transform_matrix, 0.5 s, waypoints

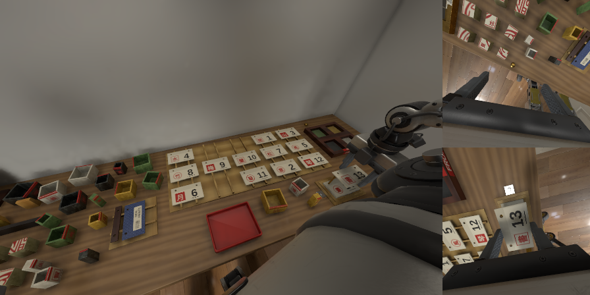R 144 -538 83, 0 0 -100, -98 22 0, 57. L 300 312 154, 0 0 -100, 0 -100 0, 110. Base. Head -31 45. Camera 110 -42 486, 60 -36 -71, -52 -86 0
right matrix: -0.222 -0.975 0.003 0.144 -0.975 0.222 0.002 -0.538 -0.002 -0.002 -1.000 0.083; gripper: 0.057
left matrix: 1.000 0.001 0.000 0.300 0.001 -1.000 0.000 0.312 0.000 0.000 -1.000 0.154; gripper: 0.110
base: 0.000 0.000 0.000
head: -0.542 0.787

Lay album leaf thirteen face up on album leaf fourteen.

right matrix: -0.222 -0.975 0.001 0.144 -0.975 0.222 0.001 -0.537 -0.001 -0.001 -1.000 0.074; gripper: 0.054
